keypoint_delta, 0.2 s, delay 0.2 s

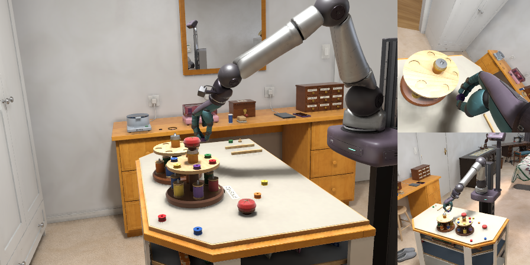R 2 292 1199, 0 100 1, -72 0 70, 15, tips 16 32 124, 24 61 125, 6 62 125, -10 42 59, -21 41 54. Base. Camera 432, -1 23 97, 100 5 0

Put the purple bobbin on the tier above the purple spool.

R463498467487500510508500490t501505499i500498500m500497499r500500500l500500500 B500500500
